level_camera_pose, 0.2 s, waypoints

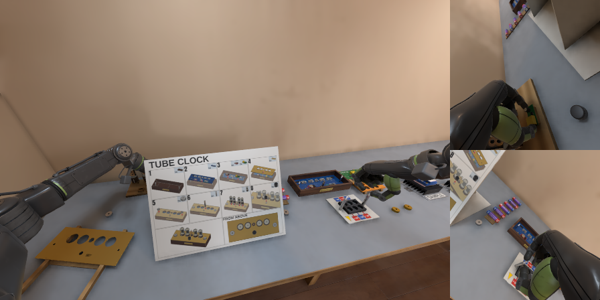R 421 360 345, 0 100 -1, -35 1 93, 4, tips 17 33 106, 18 61 108, 7 44 74, -10 40 66, -22 39 59. L -281 500 541, -8 97 21, -94 0 -33, 18, tips 15 -24 124, 15 -70 125, 7 -44 69, -10 -40 61, -21 -39 56. Base. Camera 1335, 0 52 85, 100 0 0
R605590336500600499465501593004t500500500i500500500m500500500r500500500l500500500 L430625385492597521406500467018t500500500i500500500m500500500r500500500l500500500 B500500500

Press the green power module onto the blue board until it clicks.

Rm500500499r500499499 L430625385492597521406500467005t501483495i502518495m500500498r500500497l500500498 B500501500
